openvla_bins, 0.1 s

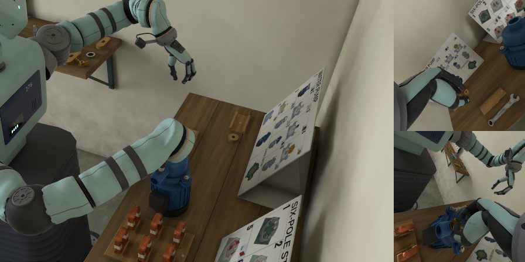R -93 86 981, -7 74 67, -18 -67 72, 0, tips 15 29 90, 16 45 91, 5 36 62. L -50 -157 1174, -7 74 67, -93 -29 22, 16, tips 13 -25 105, 18 -53 105, 3 -54 105. Base. Camera 938, 8 -74 -67

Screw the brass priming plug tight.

128 128 128 128 131 130 0 128 128 128 128 127 128 128 128 128 128 128 128 128 128 128 50 128 128 128 128 128 128 128 128 128 128 128 128
